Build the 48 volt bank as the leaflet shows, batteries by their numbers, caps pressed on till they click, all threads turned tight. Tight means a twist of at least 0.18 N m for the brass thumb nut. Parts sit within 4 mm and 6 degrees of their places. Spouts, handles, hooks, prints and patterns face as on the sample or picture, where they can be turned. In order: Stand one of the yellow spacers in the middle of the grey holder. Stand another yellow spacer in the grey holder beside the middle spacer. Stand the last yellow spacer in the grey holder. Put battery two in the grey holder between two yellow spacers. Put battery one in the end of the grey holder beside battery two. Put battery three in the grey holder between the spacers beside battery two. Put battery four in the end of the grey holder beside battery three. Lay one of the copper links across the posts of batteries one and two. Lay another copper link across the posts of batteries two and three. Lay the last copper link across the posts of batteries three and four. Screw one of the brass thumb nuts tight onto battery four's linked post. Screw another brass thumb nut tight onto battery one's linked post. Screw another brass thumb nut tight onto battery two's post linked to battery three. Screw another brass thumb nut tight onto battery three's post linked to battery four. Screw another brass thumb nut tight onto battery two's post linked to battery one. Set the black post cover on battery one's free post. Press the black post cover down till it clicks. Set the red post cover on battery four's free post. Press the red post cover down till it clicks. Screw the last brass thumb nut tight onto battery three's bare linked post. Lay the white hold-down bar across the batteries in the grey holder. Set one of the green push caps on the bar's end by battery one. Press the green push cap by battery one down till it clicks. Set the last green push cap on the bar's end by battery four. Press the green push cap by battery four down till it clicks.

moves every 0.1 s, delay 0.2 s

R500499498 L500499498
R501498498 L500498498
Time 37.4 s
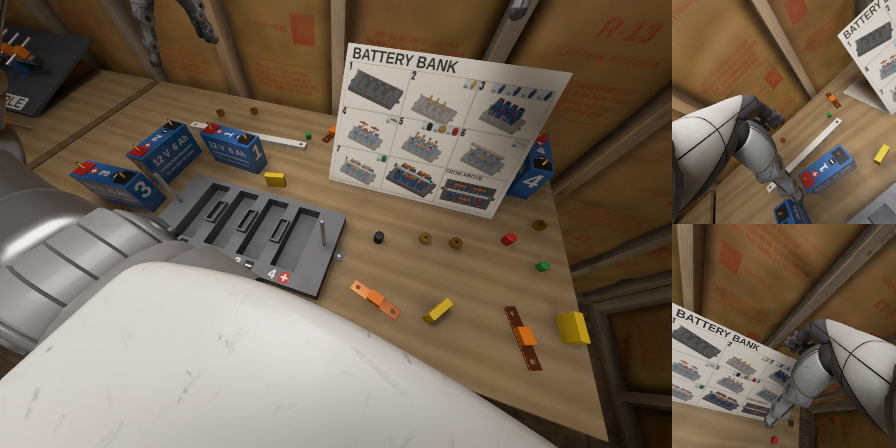C558 R552516345500600500549500587104t509490633i525612635m507613635r489613631e607486270 L426541375500600500452500412104t509510633i525388635m506387635r489387631e363550310 E529558

R501495498e499497502 L501495498e500495500
R501491498e499492502 L501490499e500490500
R500486498e499487502 L501485498e500486500
R500482498e499484502 L500482498e500483500
R500478499e499480502 L500478498e500479500
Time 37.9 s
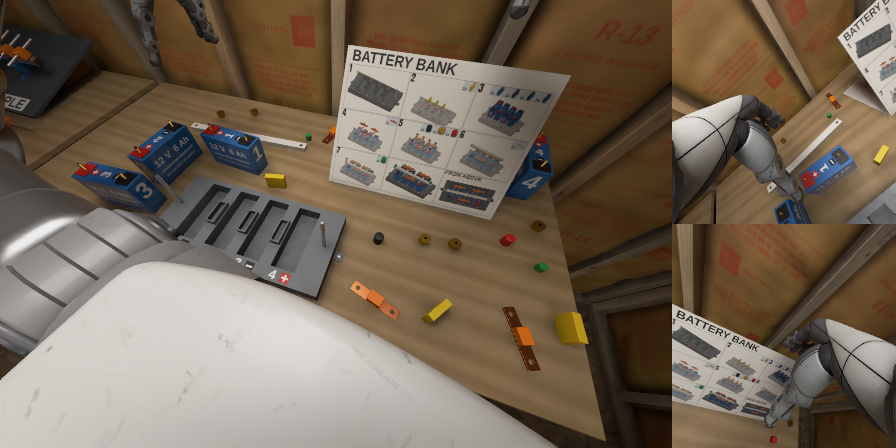C558 R553516345500600499549501587104t509490633i525612635m507613635r489613631e607485270 L426541375500600500452500412104t509510633i525388635m506387635r489387631e363548310 E529558

R501475499e499478501 L500475499e500476501
R501472498e498476501 L501471498e501473502
R501473498e498477501 L501472498e501474501
R500476498e499478501 L500475498e500476500
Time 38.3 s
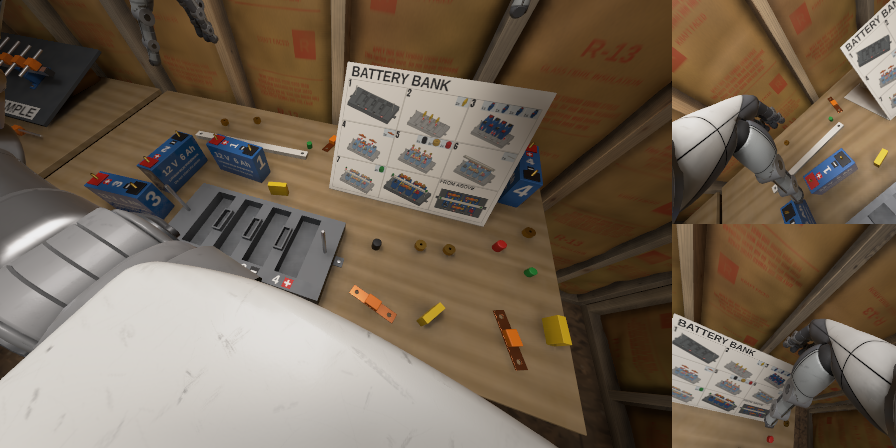C558 R552516345500600499549500587104t509490633i525612635m507613635r489613631e607486270 L426541375500600500452500412104t509510633i525388635m506387635r489387631e363549310 E529558

R500477498e499479502 L500477499e500477500
R500477498e499478502 L500477499e500477500
R501477498e499478501 L501476498e500477500
R501478498e499480501 L501478498e500479500
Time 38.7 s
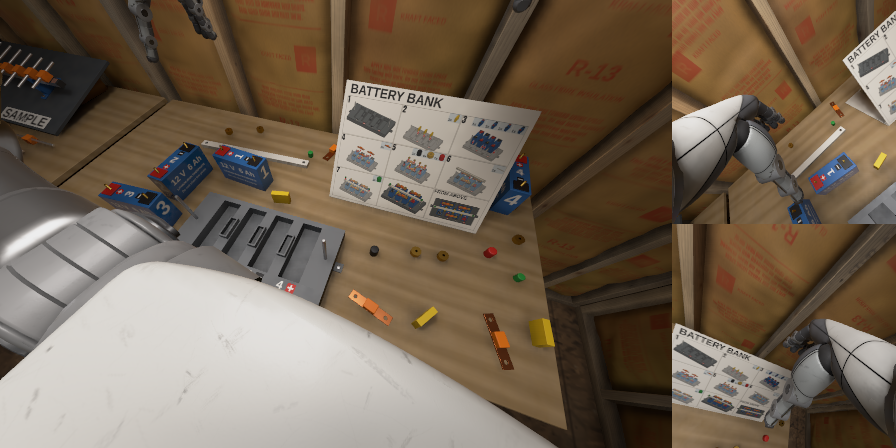C558 R552515345500600499549500587104t509490633i525612635m507613635r489613631e606485270 L426539375500600500452500412104t509510633i525388635m506387635r489387631e364548311 E529558

R501479498e499481502 L501479498e500480500
R500478498e499480502 L500478498e500479500
R500478498e499479502 L500477498e500478500
R500477498e499479502 L500477498e500477500
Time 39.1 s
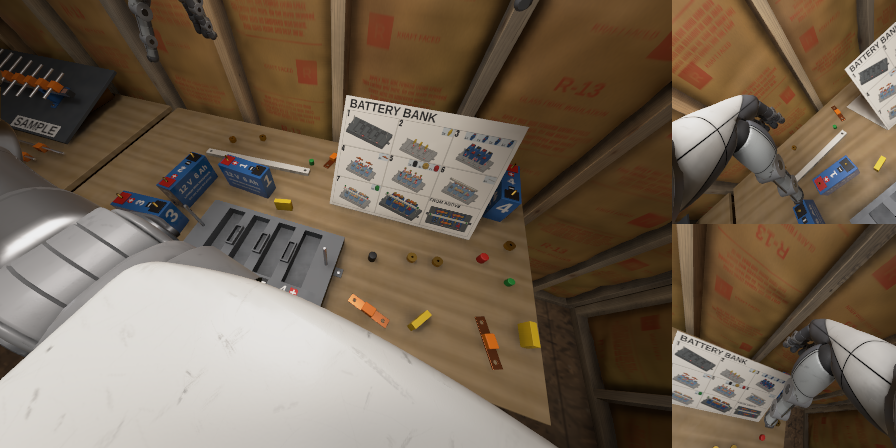C558 R553514345500600499549500587104t509490633i525612635m507613635r489613631e606485269 L426539375500600500452500412104t509510633i525388635m506387635r489387631e364548311 E529558

R501478498e499479502 L501477498e500478500
R501477498e499479502 L501476498e500477501
R501478498e499479502 L501478498e500478500
R500478498e499479502 L500477498e500478500
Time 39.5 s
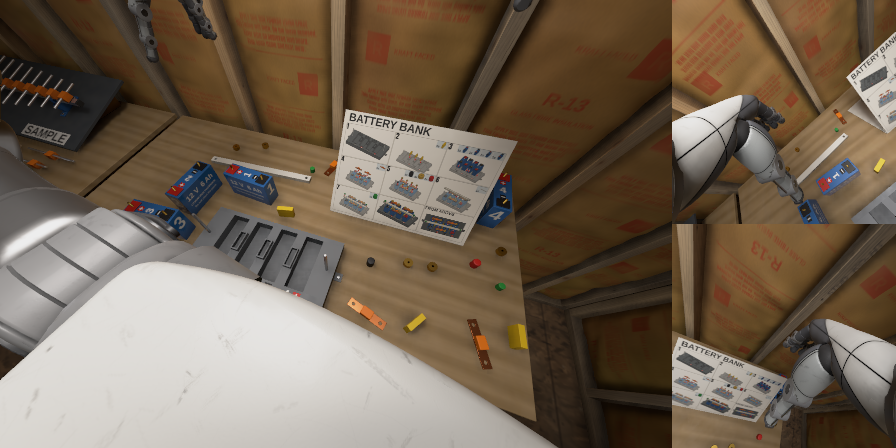C558 R552515345500600499549500587104t509490633i525612635m507613635r489613631e606485269 L426539375500600500452500412104t509510633i525388635m506387635r489387631e364548311 E529558

R500477498e499479502 L500477498e500478500
R500477498e499478502 L500476498e500477500
R501476498e499477501 L501475498e500476500
R501476498e499478501 L501476498e500476500
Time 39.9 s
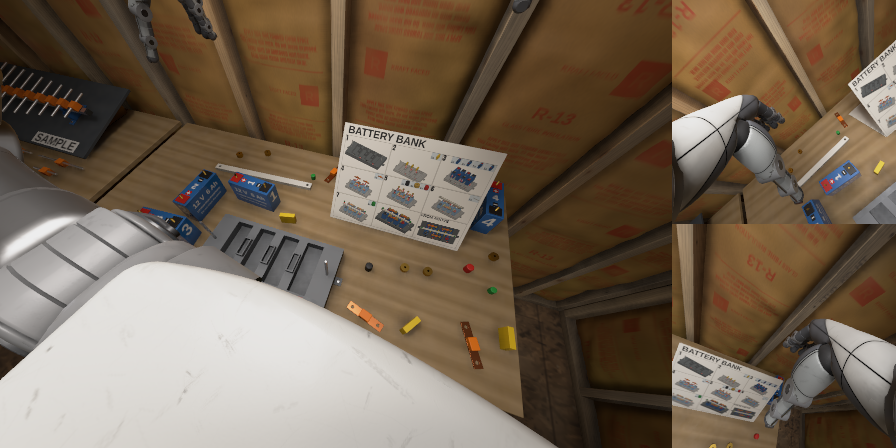C558 R552515345500600499549500587104t509490633i525612635m507613635r489613631e606485269 L426540374500600500452500412104t509510633i525388635m506387635r489387631e364548311 E529558

R501478498e499480502 L501478498e500478500
R501479498e499480502 L500478498e500479500
R500478498e499479502 L500477498e500478501
R500477498e499479502 L500477498e500477500
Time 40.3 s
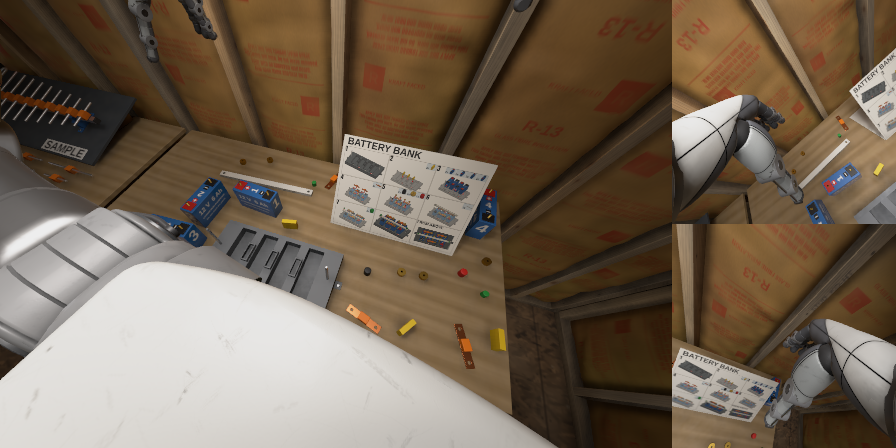C558 R553515345500600499549500587104t509490633i525612635m507613635r489613631e607484269 L426540374500600500452500412104t509510633i525388635m506387635r489387631e364547311 E529558

R500477498e499479502 L501478498e500478500
R501479498e499480502 L501478498e500478500
R501481498e500481502 L501480498e500480500
R501485498e501484502 L500484498e500484499
